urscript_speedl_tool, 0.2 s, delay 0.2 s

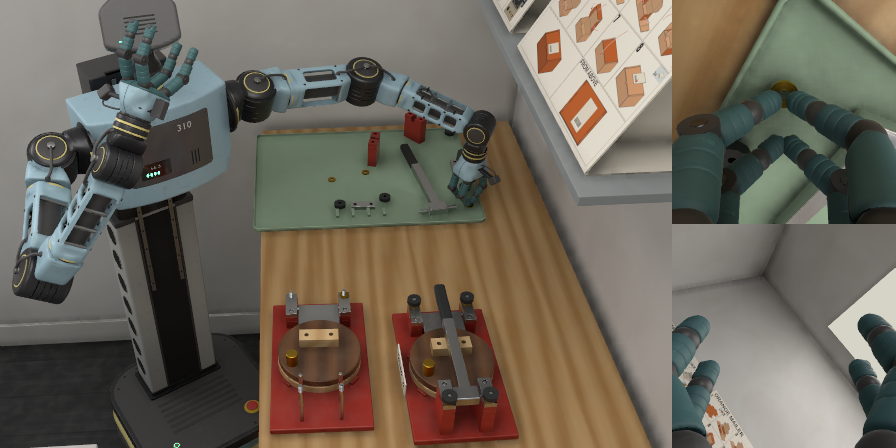R -290 603 1238, 36 -75 55, -42 -66 -63, 99, tips 19 -58 131, 19 58 131, -19 58 131, -19 -58 131. L 327 1252 1674, -6 99 9, -80 1 -59, 2, tips 18 9 131, 19 -9 131, -19 -6 131, -19 5 131. Base. Camera 1282, 0 63 78, 100 0 0

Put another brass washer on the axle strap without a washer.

speedl(in_tool([0.002, 0.001, -0.001, 0.00, 0.00, 0.00]), a=5) # right
rq_move(28) # right
set_thumb([0.000, 0.000, 0.000]) # right
set_index([0.000, 0.000, 0.000]) # right
set_middle([0.000, 0.000, 0.000]) # right
set_ring([0.000, 0.000, 0.000]) # right
speedl(in_tool([-0.010, 0.099, -0.221, 0.03, 0.03, 0.34]), a=5) # left
rq_move(255) # left
set_thumb([0.000, 0.000, 0.000]) # left
set_index([0.000, 0.000, 0.000]) # left
set_middle([0.000, 0.000, 0.000]) # left
set_ring([0.000, 0.000, 0.000]) # left
set_base([0.000, 0.000, 0.00])
